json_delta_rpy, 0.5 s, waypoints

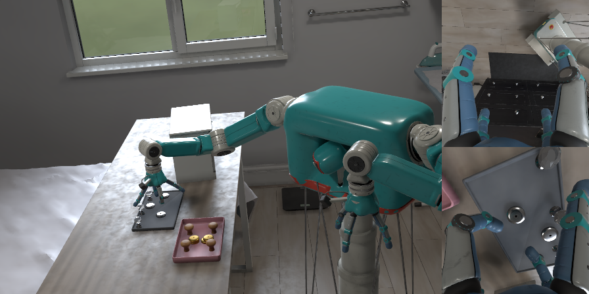R 384 -626 75, 0 0 -100, -38 -93 0, 46, tips 0 -30 111, 91 0 113, 0 30 112, -96 0 108. L 373 254 275, -1 2 -100, 0 -100 -2, 126, tips 0 73 123, 73 0 123, 0 -73 123, -73 0 123. Base. Camera 1355 894 1065, -59 -69 -41, -72 68 -11

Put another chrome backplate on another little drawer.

{"right": {"position": {"x": 5.5, "y": 0.9, "z": -71.6}, "rotation": {"roll": 0.1, "pitch": -0.1, "yaw": 0.0}, "grip": 0.36, "thumb": {"thumb_x": 0.0, "thumb_y": 0.7, "thumb_z": 0.6}, "index": {"index_x": 3.4, "index_y": 0.0, "index_z": -3.4}, "middle": {"middle_x": 0.0, "middle_y": 0.6, "middle_z": -0.1}, "ring": {"ring_x": -0.3, "ring_y": 0.0, "ring_z": 0.2}}, "left": {"thumb": {"thumb_x": 0.0, "thumb_y": 0.1, "thumb_z": 0.0}}}
